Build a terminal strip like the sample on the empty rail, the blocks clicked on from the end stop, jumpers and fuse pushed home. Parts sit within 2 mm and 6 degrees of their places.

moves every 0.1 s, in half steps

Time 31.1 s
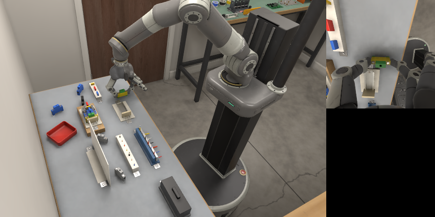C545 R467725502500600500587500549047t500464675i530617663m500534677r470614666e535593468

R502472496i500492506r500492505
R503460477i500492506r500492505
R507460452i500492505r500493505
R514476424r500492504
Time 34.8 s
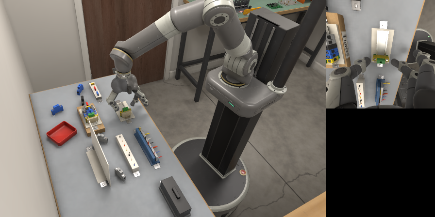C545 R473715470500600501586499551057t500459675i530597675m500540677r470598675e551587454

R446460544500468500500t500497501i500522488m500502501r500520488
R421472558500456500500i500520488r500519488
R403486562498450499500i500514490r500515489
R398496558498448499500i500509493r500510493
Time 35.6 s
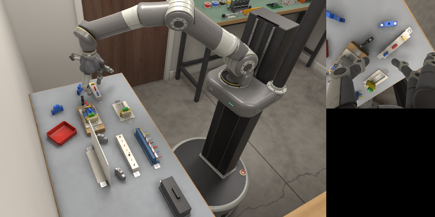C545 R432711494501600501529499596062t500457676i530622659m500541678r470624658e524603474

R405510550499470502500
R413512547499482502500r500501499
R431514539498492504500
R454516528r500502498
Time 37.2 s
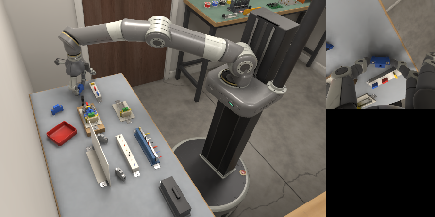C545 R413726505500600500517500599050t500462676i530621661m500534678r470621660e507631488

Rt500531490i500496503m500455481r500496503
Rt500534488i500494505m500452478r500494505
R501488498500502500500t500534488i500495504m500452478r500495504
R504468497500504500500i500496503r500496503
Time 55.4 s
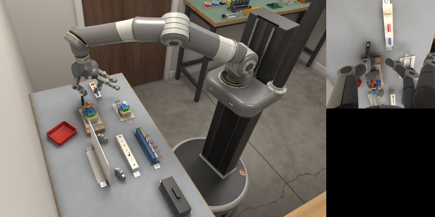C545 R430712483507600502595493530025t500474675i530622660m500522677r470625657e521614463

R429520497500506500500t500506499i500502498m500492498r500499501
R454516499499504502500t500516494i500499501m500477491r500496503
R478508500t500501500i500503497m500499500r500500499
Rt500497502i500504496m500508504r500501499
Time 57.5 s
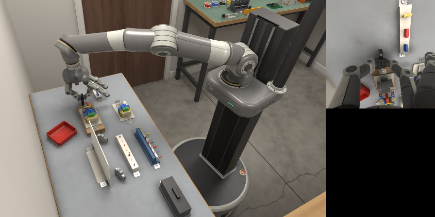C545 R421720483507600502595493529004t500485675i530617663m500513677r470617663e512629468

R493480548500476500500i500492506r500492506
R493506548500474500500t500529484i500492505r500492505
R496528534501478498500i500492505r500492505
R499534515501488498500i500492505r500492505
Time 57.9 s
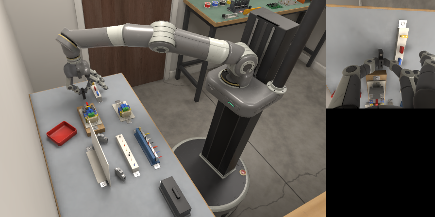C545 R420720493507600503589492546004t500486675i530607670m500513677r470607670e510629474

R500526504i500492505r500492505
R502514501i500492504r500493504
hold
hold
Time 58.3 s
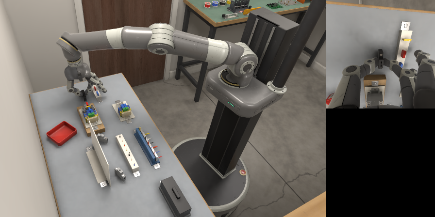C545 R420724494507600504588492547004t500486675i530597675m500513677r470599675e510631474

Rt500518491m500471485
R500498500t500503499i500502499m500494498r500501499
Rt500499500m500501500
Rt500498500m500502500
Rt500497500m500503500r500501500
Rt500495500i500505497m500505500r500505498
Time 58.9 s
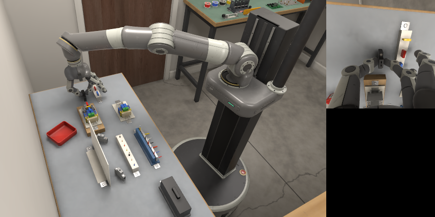C545 R420724494507600504588492547011t500482675i530599675m500516678r470600674e510631474

Rt500494500i500514492m500505500r500514491
Ri500516490r500515490
Ri500515490r500514490
Ri500513491r500512491
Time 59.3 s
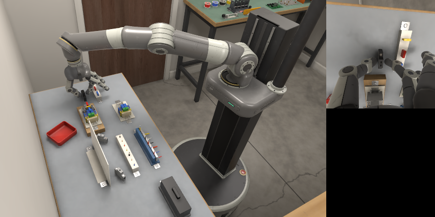C545 R420724494507600504588492547021t500477675i530614665m500521678r470615665e510631474

Ri500510493r500509493
R500498500i500506495
R500490500
R500476500i500501499r500501499
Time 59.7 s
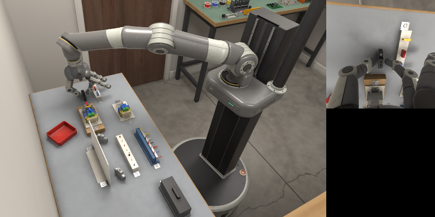C545 R420723494507600504588492547021t500477675i530622659m500521678r470624658e510630474

R500466500499494502500t500493500i500503497m500507500
R500466500499480502500t500484500m500516500
R502472501500460500500t500481500m500519500
R502482501499438502500r500502498
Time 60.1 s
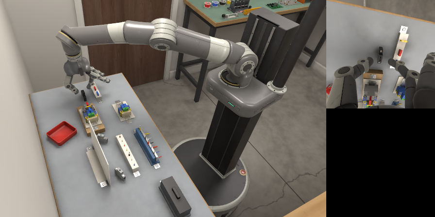C545 R420716494505600504579493561047t500464676i530622659m500534678r470623658e511626474

R499488502496422503500t500492500
R502490501496416503500
R499494502497416501500i500504496
R498498499497418501500
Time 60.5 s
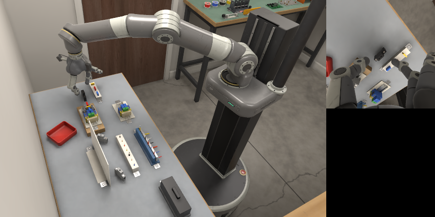C545 R420714494501600504528496596061t500457676i530622659m500541678r470623659e513619477

R498502499496418500500
R502500496496418500500
R503500499496424500500
R503502499496444498500
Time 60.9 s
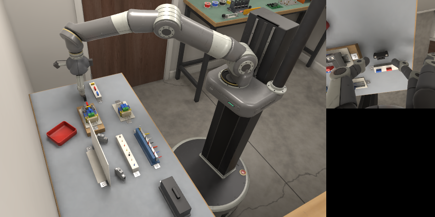C545 R420714493500600501467499594061t500457676i530622659m500541678r470623659e514616482

R503502504498466499500
R502500501500484500500
hold
hold
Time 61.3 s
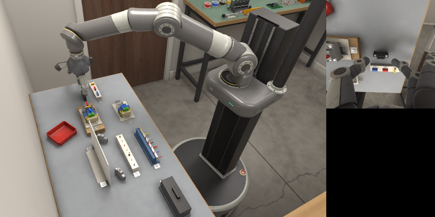C545 R420714494500600501452500588061t500457676i530622659m500541678r470623659e514616483

hold
R500522500
R501542503
R501548503
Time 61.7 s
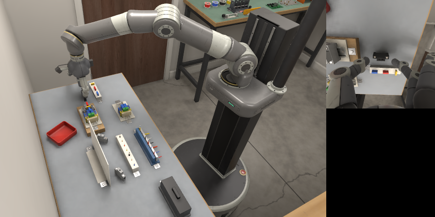C545 R420719494500600501452500588061t500457676i530622659m500541678r470623659e513618483

R500538500t500504500i500503498m500496500r500502498
R501526498t500507500m500493500
R498518499t500508499i500500499m500487498r500500499
R500512500t500502500i500501499m500498500r500502498
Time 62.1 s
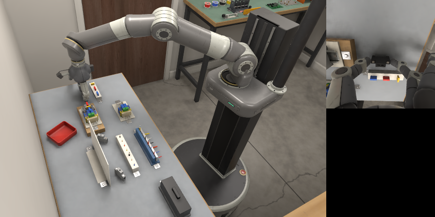C545 R420725494500600501453500588051t500461676i530623658m500536678r470621660e512621483

Rt500505499m500493499
Rt500518496i500496504m500475493r500501499
Rt500530491i500493506m500457483r500497502
R500498500t500533488i500493506m500452478r500494505
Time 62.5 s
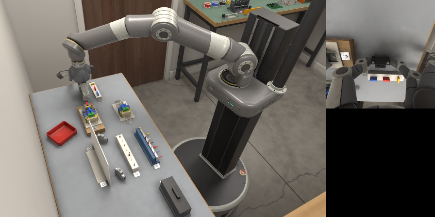C545 R420726494500600500453500588048t500463675i530621660m500534677r470618663e512621483

R500484500500502500500t500534488i500492506m500451478r500494505
R504466500500510500500i500492506r500496503
R527446500500530500500t500533488i500492506r500496503
R550434499500552500500i500492505
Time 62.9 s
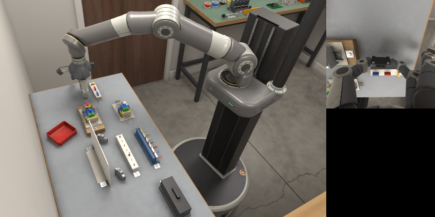C545 R422719494500600500463500593047t500464675i530612668m500534677r470611668e515615482

R573442490500570500500i500492505r500497502
R589462481500582500500
R593486467501586498500i500493504
R591502459499586497500e559450452
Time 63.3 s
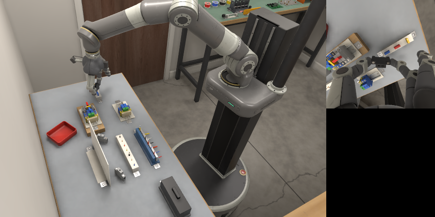C545 R440710490499600500521500598047t500464675i530603673m500534677r470608670e528598472

R590514456499586497500
R593522460501584498500
R591528464501576498500i500498501
R584530467501564498500
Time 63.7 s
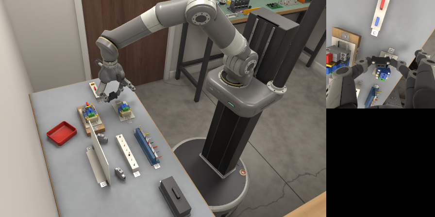C545 R460715481499600500575501566047t500464675i530600675m500534677r470608670e540591462

R562526480501544498500
R538518488501524498500
R516508495501510498500
hold
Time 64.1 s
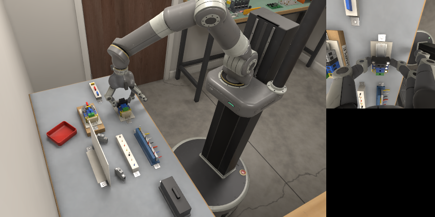C545 R470719478500600500588500547047t500464675i530599675m500534677r470608670e545589457

R500500500
hold
hold
R503504495
R505510491
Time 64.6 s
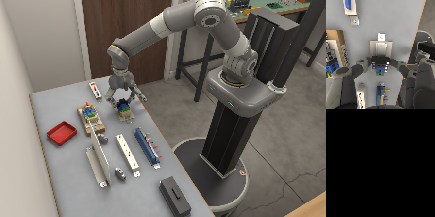C545 R470720477500600500588500548047t500464675i530599675m500534677r470608670e545590456

R504514493
R502516496
R501518498
R500518500
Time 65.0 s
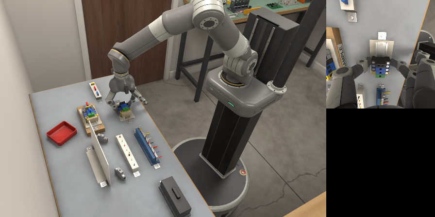C545 R471724476500600500588500548047t500464675i530599675m500534677r470608670e544591455

R500518500
R500520500
R500524500
R500526500501500498500
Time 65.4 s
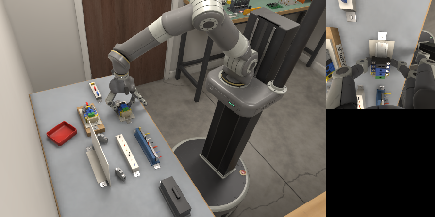C545 R471724476500600500588500548047t500465675i530599675m500535677r470608670e543592455

R500514500
R502504501
R502502501
hold
hold
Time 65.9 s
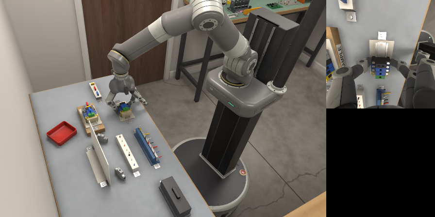C545 R471724476501600501588499548047t500465675i530599675m500535677r470608670e544592455

R500502500t500517495m500473492
R500500500t500500499m500499500
R500498500t500499500m500501500
R500492500t500498500m500502500
R500478500t500497500m500503500
R501460498500496500500t500495500i500507496m500504500r500505497
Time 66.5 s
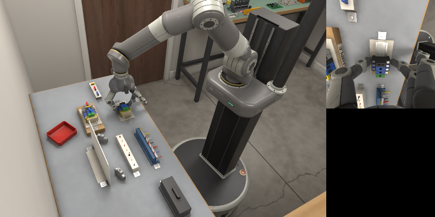C545 R471722476501600501588499548053t500461675i530599675m500538678r470608670e545591455

R504448484500472500500t500495500i500515491r500509493
R504444466498444499500t500496501i500516490r500511491
R507448447497424496500i500515490r500510492
R509456435497414496500i500512491r500508494
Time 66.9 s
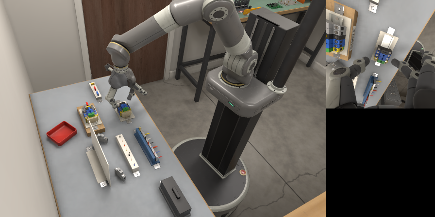C545 R472710469501600500564499577061t500457675i530615665m500541678r470614666e551584459

R508462428497408496500i500509493r500505496
R505466429498406495500i500505495r500505496
R505468433498408495500r500506495
R504470435498408495500i500502498r500505495
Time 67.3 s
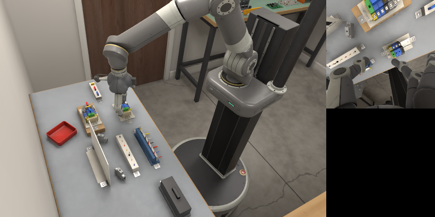C545 R473702453504600501497499600062t500456676i530623658m500541678r470621660e554581462

R505470437501408494500
R504472439503408495500r500503497
R503472438502408496500
R502472440502408496500
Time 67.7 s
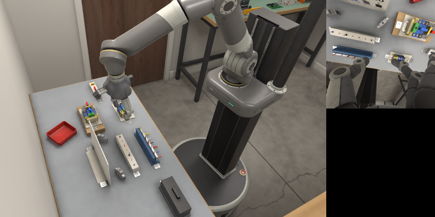C545 R474696439505600506432499573062t500456676i530625657m500541678r470621660e554581461

R502472443502406496500
R503474441504406497500r500505496
R503476441504408497500
R503476441503408499500r500502498
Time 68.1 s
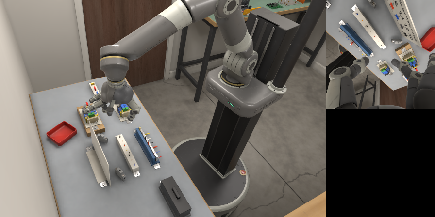C545 R475690427501599511400500510062t500456676i530625657m500541678r470625657e555582460

R501480442504408500500
R501482442504408502500
R504492439504406502500
R506500440504406502500
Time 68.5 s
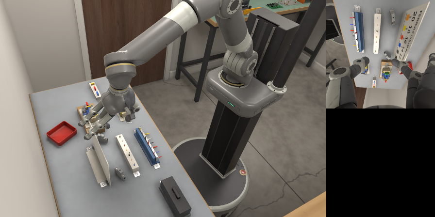C545 R475686413491599512419500441062t500456676i530625657m500541678r470625657e555582459

R506512440503408504500
R507524443503408504500
R510538446501408503500
R510548451498408504500
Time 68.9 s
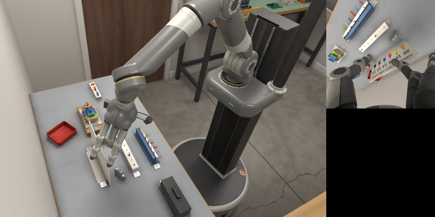C545 R476691400483598505478501402062t500456676i530625657m500541678r470625657e554583458

R509558455498408504500
R510564458498408504500
R511572461498410504500
R509574464496418503500
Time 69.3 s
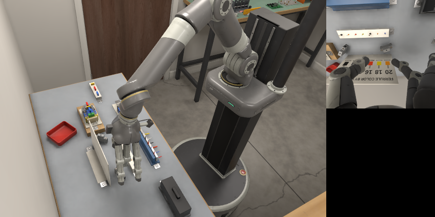C545 R479705390482598492547501412062t500456676i530625657m500541678r470625657e547587460

R507558474497440501500
R504538484498464499500
R502518492498482499500
R500506500
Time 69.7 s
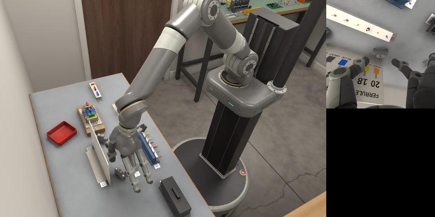C545 R480714386486598485573500432062t500456676i530625657m500541678r470625657e540592461

hold
hold
R500522500
R497542501
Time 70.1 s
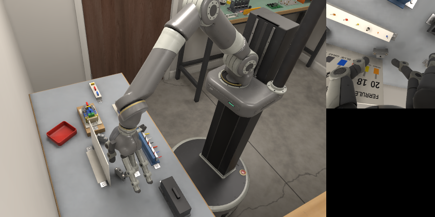C545 R480716386486598485573500432062t500456676i530625657m500541678r470625657e539592460

R498546499
R500538500t500504500m500496500
R502528501t500511500m500489500
R499518502t500508499i500497502m500488498r500498502
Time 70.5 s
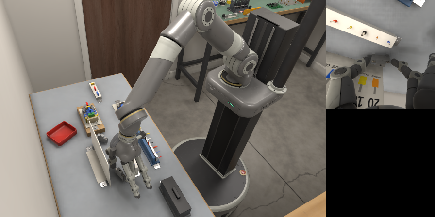C545 R480725386486598485573500432054t500460676i530625657m500537678r470625657e536596458

R499510502t500502500i500500501m500499500r500500499
Rt500509498i500498502m500486497r500498502
Rt500522494i500496504m500467489r500494505
Rt500533488i500492506m500451478r500493506
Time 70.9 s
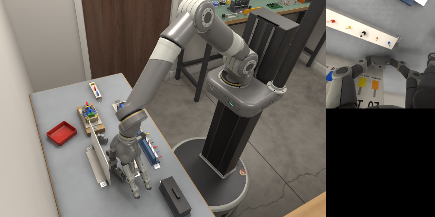C545 R480726386486598485573500432048t500463675i530622659m500534677r470622659e536597458

R500500500i500492506r500492506
R499484502t500533488i500492506m500452478r500492506
R500466509i500492505r500492506
R500444534i500492505r500492505
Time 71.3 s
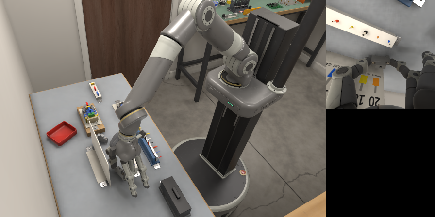C545 R479722386486598485573500432047t500464675i530612667m500534677r470612667e537595459

R499432563i500492505r500492505
R496430586i500492505r500492505
R494434598500502500500i500492505r500492505
R492440599500514500500i500491504
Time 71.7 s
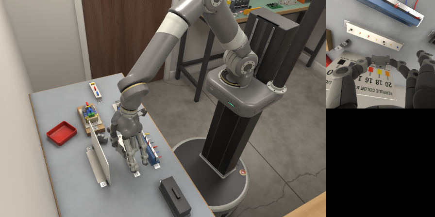C545 R479708404485598485573500431047t500464675i530602673m500534677r470603673e545583473

R490448594501528498500
R488460579501554498500i500495502r500499500
R488468571501578498500
R490472562501590498500r500499500
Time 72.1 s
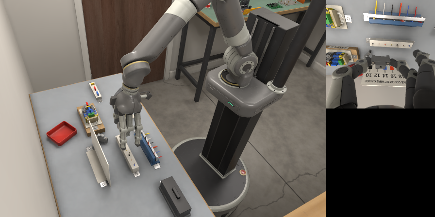C545 R476698422481598491541499409047t500464675i530595676m500534677r470599675e555575479

R490474558503592499500r500497501
R488478554503592499500
R487480552503592499500r500497501
R487482552502590501500
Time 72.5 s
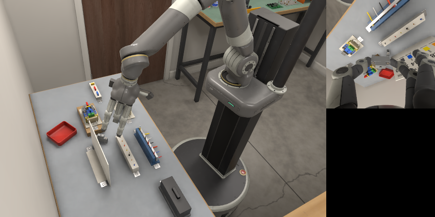C545 R474693435480598506472500404047t500464675i530594676m500534677r470596676e560574475

R488484550502590501500
R488486550501592498500
R486486549500592500500
R486490549500590500500
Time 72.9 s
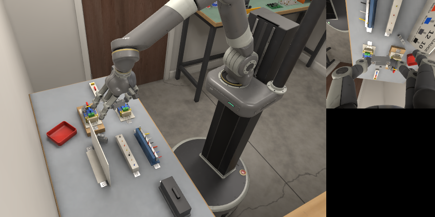C545 R471689447489598517416500446047t500464675i530594676m500534677r470595676e558575472

R487490547500590500500
R484492548503590499500e471518496
R484494548503590499500
R485496551500592500500
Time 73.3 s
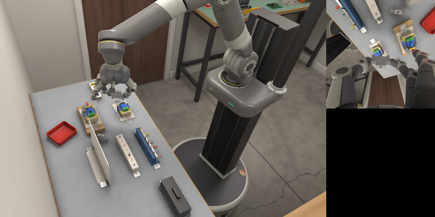C545 R468688457503598521401500513047t500464675i530594676m500534677r470595676e552579471

R488496550500592500500
R488500550500590500500
R487506552500590500500
R487510552500590500500
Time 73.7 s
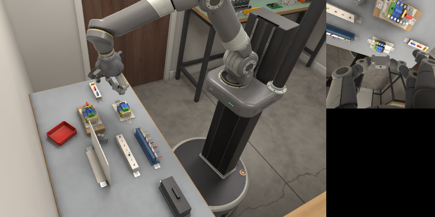C545 R466688468516598514433500575047t500464675i530594676m500534677r470595676e546583471

R489516548500590500500
R492524546500590500500
R494532542500590500500
R498540535499590502500
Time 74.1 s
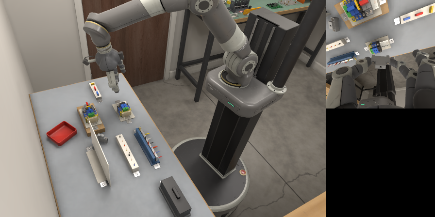C545 R464693478521598501498500600047t500464675i530594676m500534677r470595676e540587473

R502550526500590500500
R508556515502590501500
R510562507502588501500
R513566500499584502500
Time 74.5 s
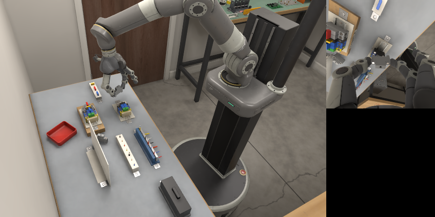C545 R465705482517598487562499578047t500464675i530594676m500534677r470595676e538589472

R515566497499576502500
R514558494502550501500
R512544495502522501500
R506524496
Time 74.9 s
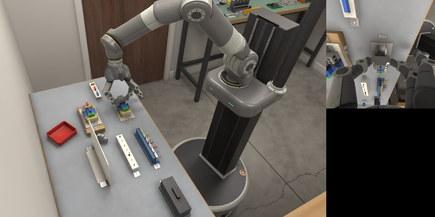C545 R468718481510598482588500548047t500464675i530594676m500534677r470595676e536592468

R502508501500500500500
hold
hold
R505504496
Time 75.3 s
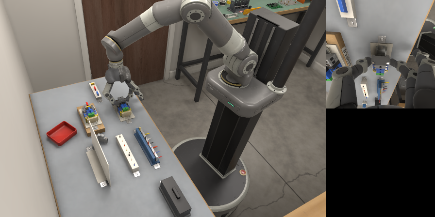C545 R468719481510598482588500547047t500464675i530594676m500534677r470595676e536592468

R507508490
R505514491503500499500
R502516496
R501518498
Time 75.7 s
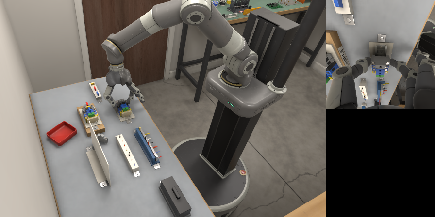C545 R469722479511598483588499547047t500464675i530594676m500534677r470595676e535593466

R500518500
R500516500
R500518500
R500524500
